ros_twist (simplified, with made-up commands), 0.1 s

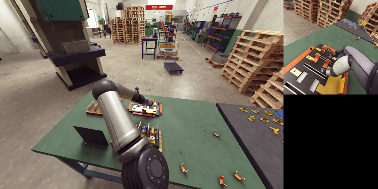R 110 -664 906, 0 -47 -88, -100 0 0, 25, tips 12 14 105, 12 65 106, 6 37 56, -8 35 50. Base. Head -80 38. Camera 66 -89 1457, 14 -78 -62, -98 -17 0

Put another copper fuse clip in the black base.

twist: {linear: {x: -0.083, y: 0.158, z: 0.092}, angular: {x: 0.29, y: -0.04, z: -0.46}}
gripper: {position: 0.026}
thumb: {thumb_x: 0.000, thumb_y: 0.000, thumb_z: 0.000}
index: {index_x: 0.000, index_y: 0.000, index_z: 0.000}
middle: {middle_x: 0.000, middle_y: 0.000, middle_z: 0.032}
ring: {ring_x: 0.001, ring_y: -0.010, ring_z: 0.032}
cmd_vel: {linear: {x: 0.000, y: 0.000}, angular: {z: 0.00}}
head: {pan: 0.00, tilt: 0.00}
